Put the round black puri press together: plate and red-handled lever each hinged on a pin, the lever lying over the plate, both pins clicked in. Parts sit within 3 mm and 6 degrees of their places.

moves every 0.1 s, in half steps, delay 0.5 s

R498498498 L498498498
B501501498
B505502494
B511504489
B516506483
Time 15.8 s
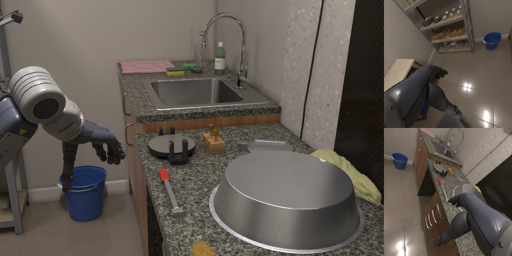C521 R450596432496599512546491588096t515488623i521606624m504606625r487607622l472604602e394606390 L364580526516599504579490440096t515512623i521394624m504394625r487393622l472396602e302518487

B521508477
B526509471
L496500500 B531511466
B535513461
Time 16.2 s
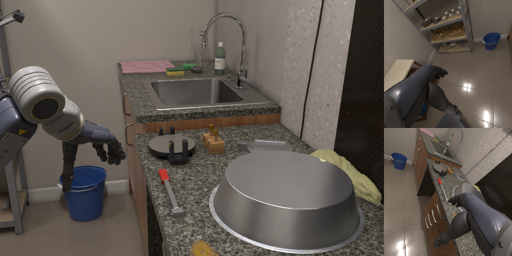C521 R450596432496599512548491587096t515488623i521606624m504606625r487607622l472604602e394605392 L366579527516599504578490438096t515512623i521394624m504394625r487393622l472396602e304518490

B539514456
B543515452
B547516449
B551517445
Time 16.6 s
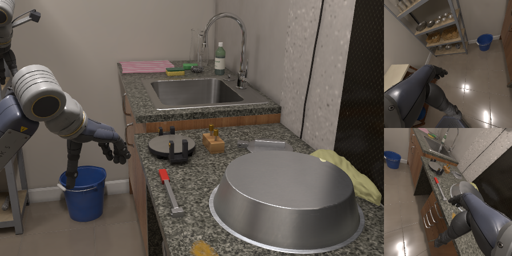C521 R453596434497599512555491583096t515488623i521606624m504606625r487607622l472604602e394605398 L377580537516599503573490432096t515512623i521394624m504394625r487393622l472396602e312518504

B554518441
B556519438
B558519436
B559520435
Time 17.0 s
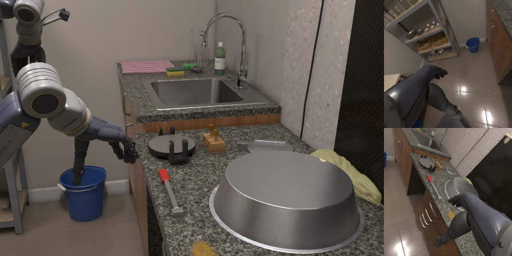C521 R457596437499599513566491574096t515488623i521606624m504606625r487607622l472604602e393605409 L396580549516599500562490422096t515512623i521394624m504394625r487393622l472396602e328518525

R498500498 B560520434
B561520433
B562520432
B562520432
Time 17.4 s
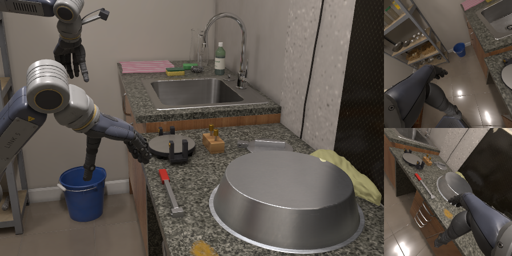C521 R463596439501599512579491561096t515488623i521606624m504606625r487607622l472604602e396605424 L424580561516599497547490412096t515512623i521394624m504394625r487393622l472396602e353518550

B561520433
B560520435
B558519436
B556518438
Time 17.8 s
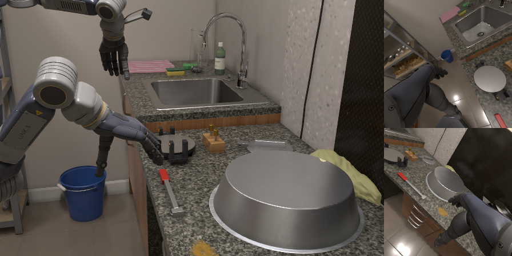C521 R470596440504599512590491543096t515488623i521606624m504606625r487607622l472604602e401605439 L457580567515599494528490404096t515512623i521394624m504394625r487393622l472396602e385518571

B553518441
B550518445
B547516448
B544515452
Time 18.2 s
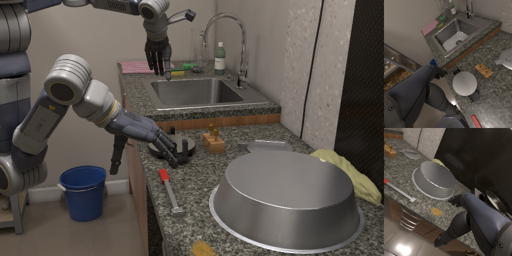C521 R478596440506599511597491524096t515488623i521606624m504606625r487607622l472604602e410606453 L490580567513599491508490401096t515512623i521394624m504394625r487393622l472396602e420518585

B540514456
B535513461
B531511465
B526510471
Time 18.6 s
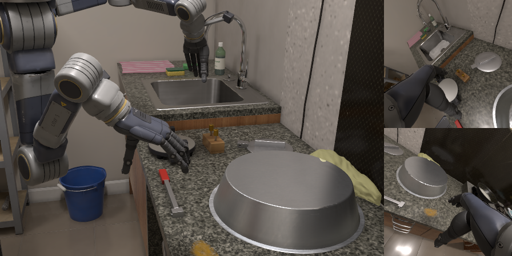C521 R484596438508599510599491507096t515488623i521606624m504606625r487607622l472604602e419606462 L518580561512599489491490401096t515512623i521394624m504394625r487393622l472396602e452518592

B521508476
B516506482
B511504488
B506502494
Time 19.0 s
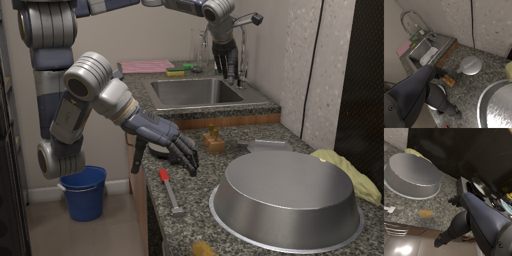C521 R488596437509599509600491495096t515488623i521606624m504606625r487607622l472604602e426606469 L537580554510599488479490403096t515512623i521394624m504394625r487393622l472396602e475518593

hold
hold
hold
hold
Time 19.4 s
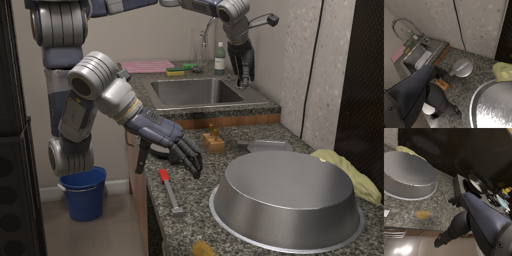C521 R490596436509599508599491489096t515488623i521606624m504606625r487607622l472604602e430606471 L545580550509599487473490404096t515512623i521394624m504394625r487393622l472396602e486518592

hold
R500500502
R498508502e500510500 L498508502e500510500
R496522501e500524500 L496522501e500526500
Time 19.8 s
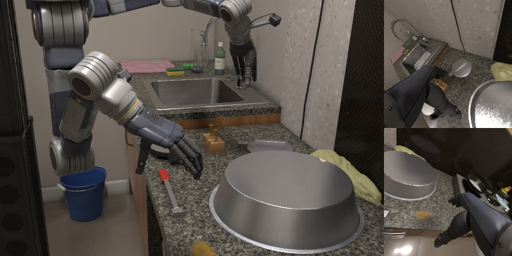C521 R489596435510599508599491489096t515488623i521606624m504606625r487607622l472604602e430606471 L545580550510599487473490404096t515512623i521394624m504394625r487393622l472396602e486518592

R496538501e500536502 L496538501e500540500
R498548500e497542508 L498548502e500548498
R498550502e495542507 L498550502e502548498
R498544502e498542504 L498544502e500544498
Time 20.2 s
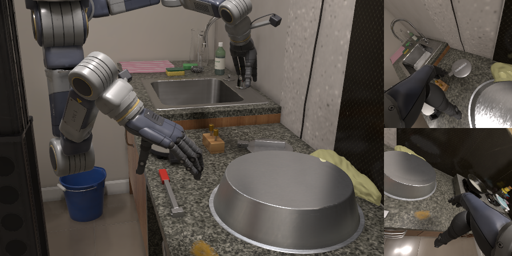C521 R490597435509599508599491489096t515488623i521606624m504606625r487607622l472604602e430606471 L546581550509599487473490404096t515512623i521394624m504394625r487393622l472396602e486519592

R498540502e500542500 L496538501e500542498
R498536500e502542496 L496536500e500540498
R496532500e503540490 L498532500e500538498
R498520502e506534485 L498520502e500528498
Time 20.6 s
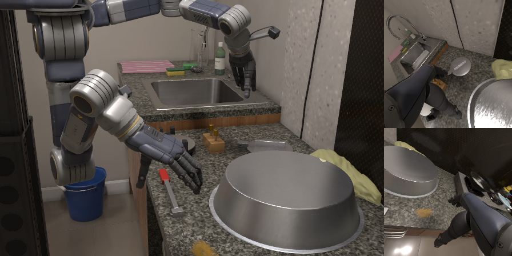C521 R490607435509599508599491489096t515488623i521606624m504606625r487607622l472604602e429615473 L546591550509599487473490404096t515512623i521394624m504394625r487393622l472396602e487528592

R498506502 L498506502
hold
hold
hold
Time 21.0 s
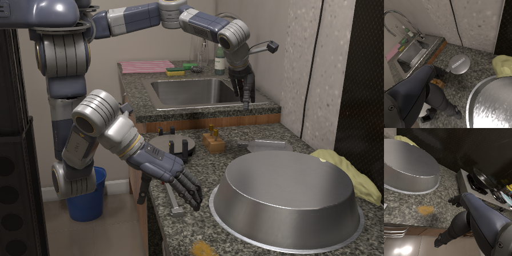C521 R490616435510599508599491489096t515488623i521606624m504606625r487607622l472604602e430624472 L546599550510599487473490404096t515512623i521394624m504394625r487393622l472396602e487537592

hold
hold
Li501500500r500507501l500501501
Li502500500m501500500r500533498l502518507
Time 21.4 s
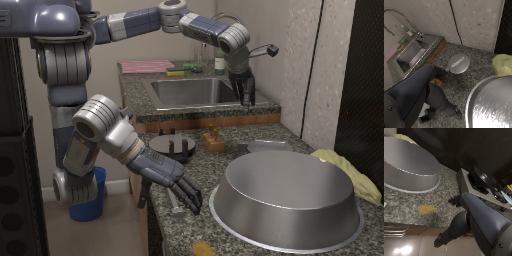C521 R490616435510599508599491489096t515488623i521606624m504606625r487607622l472604602e430626471 L546600550510599487473490404096t515512623i521394624m504394625r487393622l472396602e486538592

Lm502500500r502561474l505549500
Li502500500r502553453l507561474
Lr504527453l505541452
Ll503514463
Lr500501492
